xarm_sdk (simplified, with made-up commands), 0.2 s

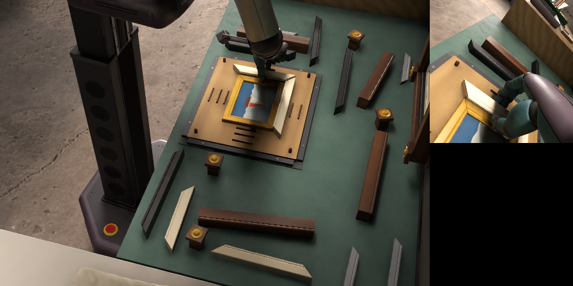R 326 73 44, 1 3 -100, -15 99 2, 19, tips 15 31 124, 24 64 125, 6 64 126, -10 42 56, -22 42 51. Base. Camera 630 -1013 1043, -25 61 -75, 93 38 0
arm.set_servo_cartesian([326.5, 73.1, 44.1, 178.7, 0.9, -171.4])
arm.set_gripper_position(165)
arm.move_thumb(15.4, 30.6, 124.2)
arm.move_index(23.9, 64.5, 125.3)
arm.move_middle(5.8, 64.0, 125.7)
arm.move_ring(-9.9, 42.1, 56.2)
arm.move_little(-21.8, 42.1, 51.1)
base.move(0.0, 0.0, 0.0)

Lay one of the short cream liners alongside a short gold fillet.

arm.set_servo_cartesian([326.5, 72.8, 41.7, 178.7, 0.9, -171.4])
arm.set_gripper_position(35)
arm.move_thumb(16.4, 46.6, 119.2)
arm.move_index(22.9, 56.5, 122.2)
arm.move_middle(5.8, 55.0, 121.7)
arm.move_ring(-9.9, 43.1, 56.2)
arm.move_little(-21.2, 41.3, 51.6)
base.move(-0.1, -0.1, 0.0)
